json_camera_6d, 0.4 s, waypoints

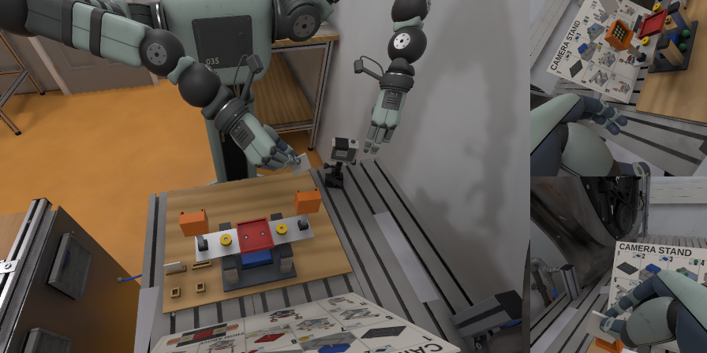R 51 -33 474, 77 31 56, 18 74 -65, 0, tips 13 34 104, 14 46 105, 5 38 53, -8 36 47. L 246 -83 617, 1 66 75, 33 -71 62, 44, tips 13 -11 104, 20 -68 105, 5 -68 105, -8 -34 55. Base. Camera 635, 0 -66 -75
{"right": {"position": [0.051, -0.033, 0.474], "rotation": [0.617, -0.600, -0.510, 0.177, 0.737, -0.652], "gripper": 0.000, "thumb": [0.013, 0.034, 0.104], "index": [0.014, 0.046, 0.105], "middle": [0.005, 0.038, 0.053], "ring": [-0.008, 0.036, 0.047]}, "left": {"position": [0.246, -0.083, 0.617], "rotation": [-0.944, -0.241, 0.226, 0.330, -0.713, 0.619], "gripper": 0.044, "thumb": [0.013, -0.011, 0.104], "index": [0.020, -0.068, 0.105], "middle": [0.005, -0.068, 0.105], "ring": [-0.008, -0.034, 0.055]}, "base": [0.000, 0.000, 0.000]}

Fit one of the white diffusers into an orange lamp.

{"right": {"position": [0.068, -0.014, 0.468], "rotation": [0.607, -0.600, -0.521, 0.174, 0.740, -0.650], "gripper": 0.000, "thumb": [0.016, 0.044, 0.100], "index": [0.015, 0.037, 0.102], "middle": [0.005, 0.038, 0.053], "ring": [-0.008, 0.036, 0.046]}, "left": {"position": [0.245, -0.082, 0.616], "rotation": [-0.944, -0.241, 0.226, 0.330, -0.713, 0.619], "gripper": 0.045, "thumb": [0.013, -0.011, 0.104], "index": [0.020, -0.068, 0.105], "middle": [0.005, -0.068, 0.105], "ring": [-0.008, -0.034, 0.055]}, "base": [0.000, 0.000, 0.000]}
